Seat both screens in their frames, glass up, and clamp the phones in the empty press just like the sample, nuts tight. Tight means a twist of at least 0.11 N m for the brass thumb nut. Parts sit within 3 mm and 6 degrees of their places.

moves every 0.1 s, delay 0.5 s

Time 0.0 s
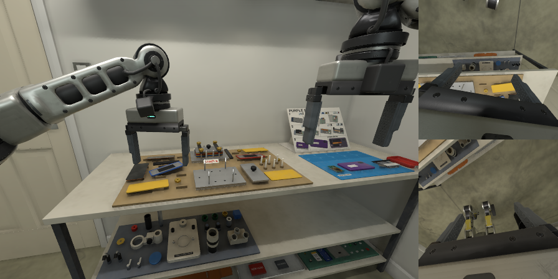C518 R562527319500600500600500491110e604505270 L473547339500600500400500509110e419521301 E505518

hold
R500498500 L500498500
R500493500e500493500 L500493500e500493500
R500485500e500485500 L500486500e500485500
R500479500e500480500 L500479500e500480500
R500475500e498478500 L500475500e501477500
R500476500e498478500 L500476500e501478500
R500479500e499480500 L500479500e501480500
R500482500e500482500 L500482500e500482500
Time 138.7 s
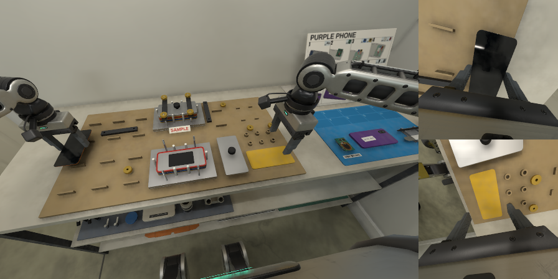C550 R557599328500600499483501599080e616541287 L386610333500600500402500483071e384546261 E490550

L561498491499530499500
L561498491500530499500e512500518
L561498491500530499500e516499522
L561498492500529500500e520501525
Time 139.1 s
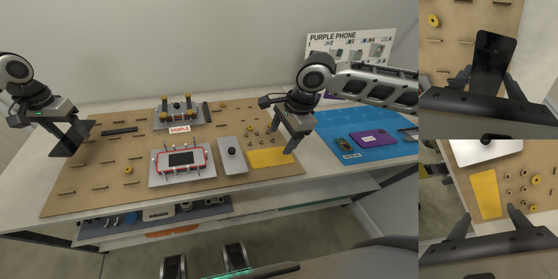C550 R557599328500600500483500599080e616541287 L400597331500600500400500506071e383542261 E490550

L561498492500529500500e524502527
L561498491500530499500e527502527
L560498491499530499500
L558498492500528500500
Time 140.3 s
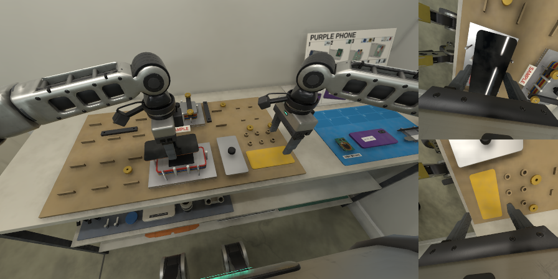C550 R557599328500600500483500599080e616541287 L475596321499600499477501597071e412545289 E490550

hold
hold
hold
hold
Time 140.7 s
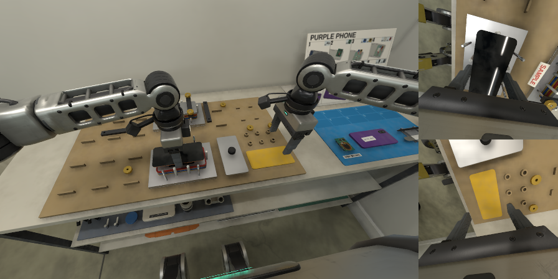C550 R557599328500600500483500599080e616541287 L479604320500600499483501599071e414549289 E490550

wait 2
L501500501
L503501501
L504502500
L503503500
L501505500
L500506500
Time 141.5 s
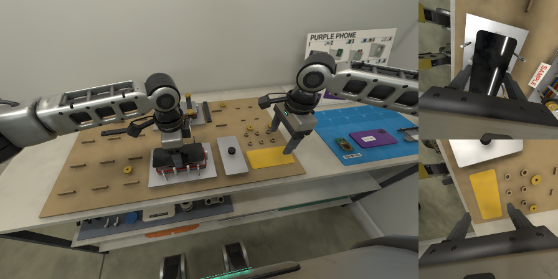C550 R557599328500600500483500599080e616541287 L479605320500600499483501599071e414549289 E490550

L500505500
L500505500
L500505500
L500505500
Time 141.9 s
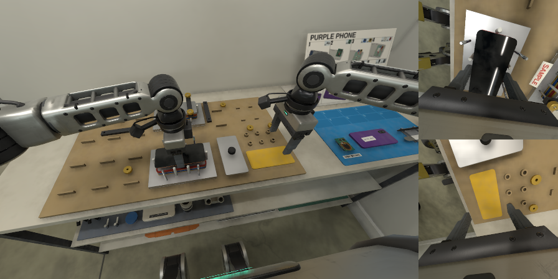C550 R557599328500600500483500599080e616541287 L480606320500600499483501599071e415550289 E490550

L500504500
hold
hold
L500500500500500500514
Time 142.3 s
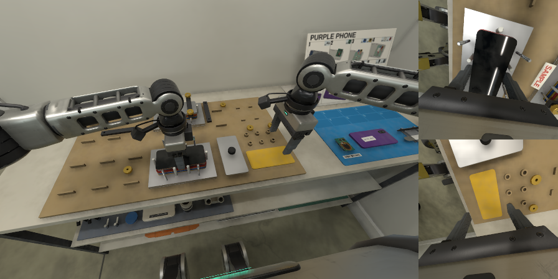C550 R557599328500600500483500599080e616541287 L480609320500600499483501599071e415551289 E490550

L500500500500500500505
hold
hold
hold
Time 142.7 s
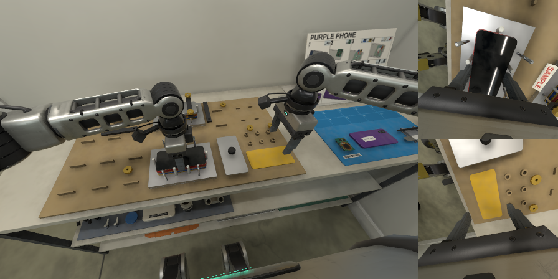C550 R557599328500600500483500599080e616541287 L480610320500600499483501599071e415552289 E490550

L500499500
L500498500500500500468
L500497500
L500497500
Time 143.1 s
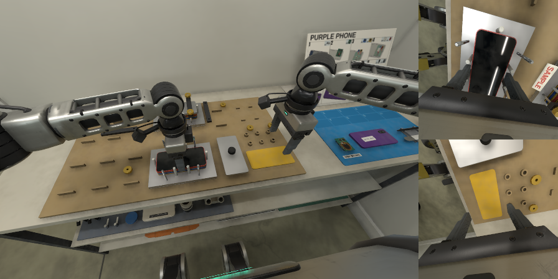C550 R557599328500600500483500599080e616541287 L480610320500600499483501599076e415552289 E490550

hold
hold
L500501500
L500503500
L500504500
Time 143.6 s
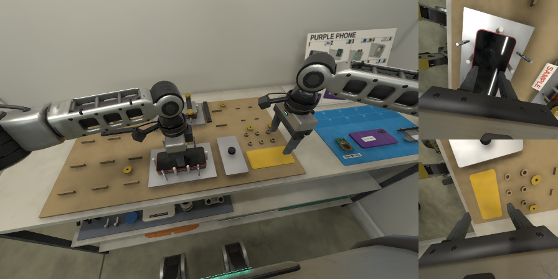C550 R557599328500600500483500599080e616541287 L480609320500600499483501599044e415551289 E490550

L500504500
hold
hold
L499501500
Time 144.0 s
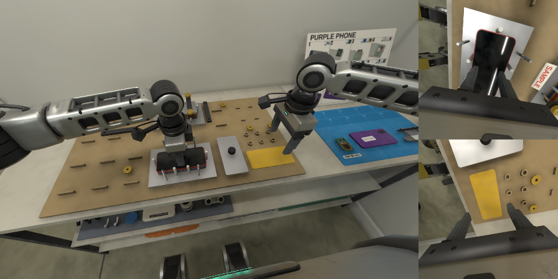C550 R557599328500600500483500599080e616541287 L480609320500600499483501599044e415551289 E490550

L498501499
L499501500
L500501502
L502500501e502496502
L503501500
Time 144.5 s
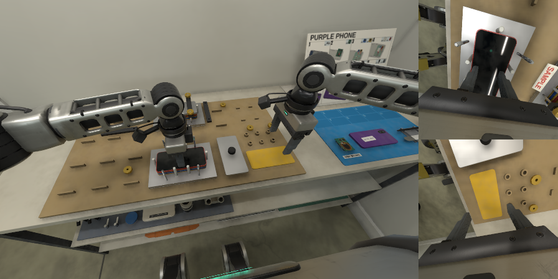C550 R557599328500600500483500599080e616541287 L480610320500600499483501599044e415552289 E490550

L502501499
L500500498
hold
L499501500
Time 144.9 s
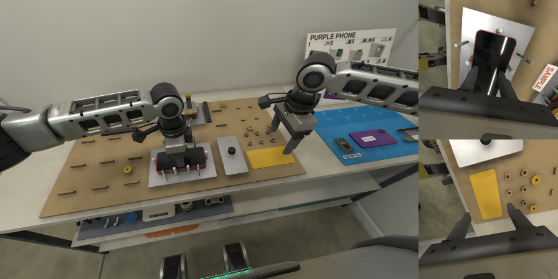C550 R557599328500600500483500599080e616541287 L480610320500600499483501599044e415552289 E490550

hold
hold
hold
R499505500 L500494501
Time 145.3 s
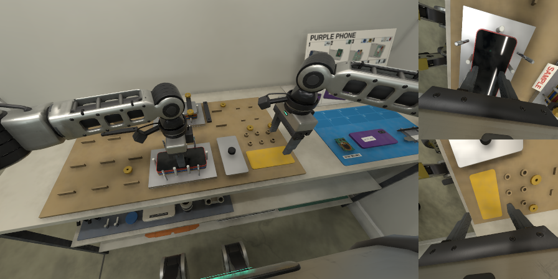C550 R557599328500600500483500599080e616541287 L480610320500600500483500599045e415551289 E490550

R499512500 L500484501
R499523500 L500470500
R498531499 L496462501500500500483
R498534499 L482467510
R499531500501500500500 L466479520500499500500
R500523500 L455493526
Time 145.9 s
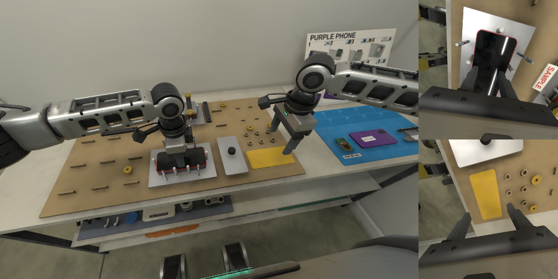C550 R557599328500600500483500599080e616542288 L480610320500600499483501599044e415551289 E490550

R500515500 L450502528
R500509499 L448505528500499500500
R500505500 L448505529
R500502500 L448505529e490496493
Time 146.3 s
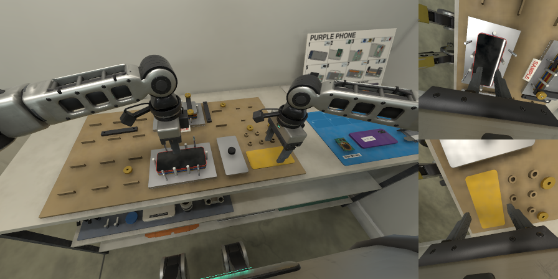C550 R556612328500600499483501599080e614546288 L476596322500600500483500599027e412544289 E490550

R500501500500500500482 L448505529e494495496
L448505529501499501500
R500500500 L449505528
L453505527501499500500
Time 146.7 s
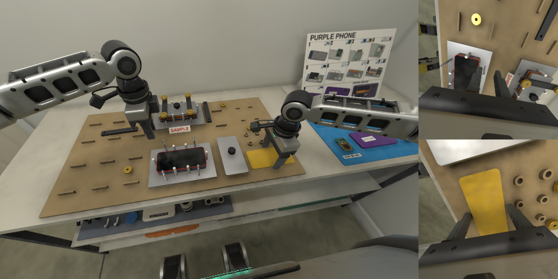C550 R556620328500600500483500599080e614549288 L455595334500600499481501598027e403543284 E490550

L460504524
L471503517
L483501511
L493500505
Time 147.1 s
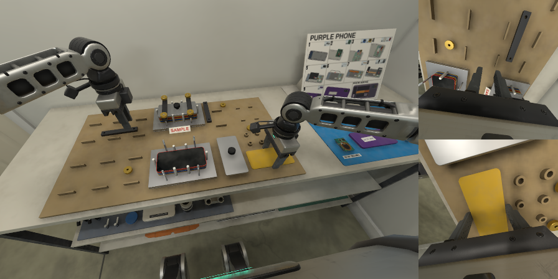C550 R556620328500600500483500599073e614549288 L432597347500600499481501598027e401542282 E490550

L498500502
hold
hold
hold
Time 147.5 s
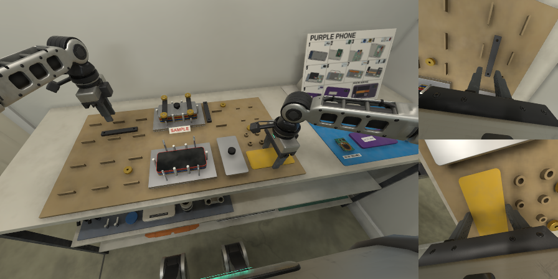C550 R556620328500600500483500599073e614549288 L414599356501600500480500598027e405542285 E490550

hold
R500493500
R500484500
R500470500
R498459500e503484501
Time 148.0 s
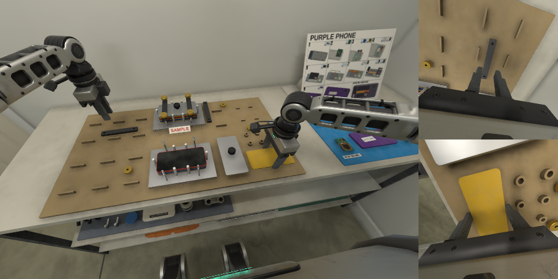C550 R556620328500600500483500599073e614549288 L412599358500600500480500598027e406541286 E490550

R489457499
R476462497
R460476496
R446491495 L500500500
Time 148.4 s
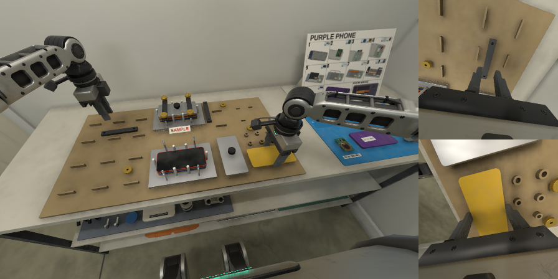C550 R556616328500600500483500599073e614548288 L412599358500600500480500598027e406541286 E490550

R440498494
R440498494e452504533
R440497494e450502529
R440497495e446502525
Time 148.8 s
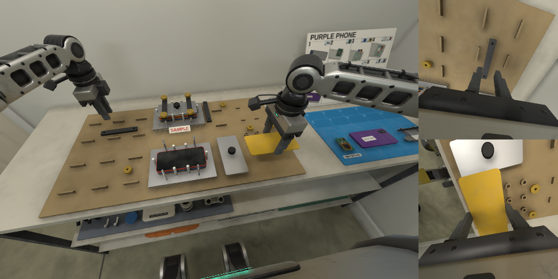C550 R548598327500600501483499599073e613542291 L412598358500600500480500598027e406541286 E490550

R440498495e445502520
R441498494
R443498494
R448500494
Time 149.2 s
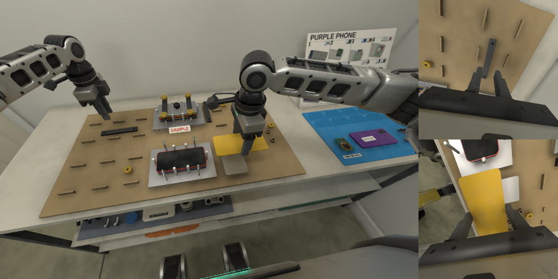C550 R522596324501600500483500599073e595545306 L412599358500600500480500598027e406541286 E490550

R462509496
R478518498
R491521500
R498517500
